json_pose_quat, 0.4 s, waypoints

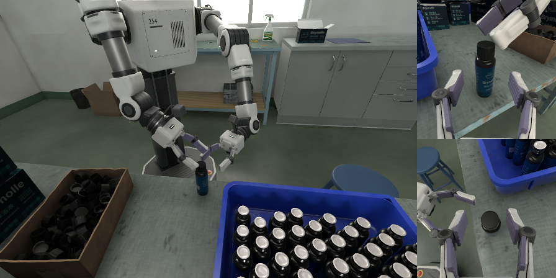R 644 -201 143, 62 45 -64, 53 -84 -7, 57. L 637 -146 89, 24 -96 -14, -97 -24 0, 66. Camera 1009 -414 489, -68 47 -56, 59 81 -4
{"right": {"position": [0.644, -0.201, 0.143], "rotation": [0.150, -0.873, -0.238, -0.398], "gripper": 0.057}, "left": {"position": [0.637, -0.146, 0.089], "rotation": [0.404, 0.596, -0.463, 0.516], "gripper": 0.066}}

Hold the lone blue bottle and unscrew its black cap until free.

{"right": {"position": [0.645, -0.197, 0.153], "rotation": [0.291, -0.888, -0.257, -0.245]}, "left": {"position": [0.650, -0.192, 0.060], "rotation": [0.403, 0.596, -0.463, 0.517]}}
